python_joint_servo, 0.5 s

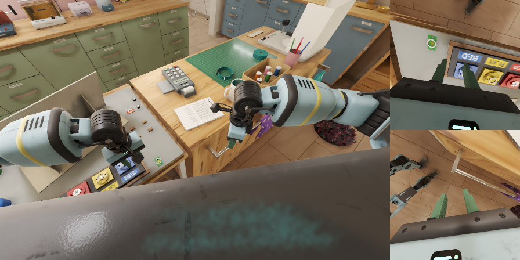R joints 83 48 -86 119 -105 87 6, 376 -195 123, 0 0 -100, 91 -42 0, 38. L joints 83 44 -93 119 -109 83 -74, 365 173 90, 1 0 -100, -49 87 -1, 38. Torso joints 504. Base. Head -9 54. Camera 104 -11 599, 58 -9 -81, -16 -99 0
right.servo_j([1.450, 0.829, -1.507, 2.080, -1.833, 1.525, 0.109])
right.gripper.move(0.038)
left.servo_j([1.453, 0.769, -1.623, 2.077, -1.906, 1.444, -1.294])
left.gripper.move(0.038)
torso.move(0.504)
base.move(0.000, 0.000, 0.000)
head.move(-0.157, 0.944)

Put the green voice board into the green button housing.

right.servo_j([1.450, 0.829, -1.506, 2.080, -1.833, 1.525, 0.110])
left.servo_j([1.436, 0.544, -1.620, 1.919, -1.916, 1.453, -1.235])
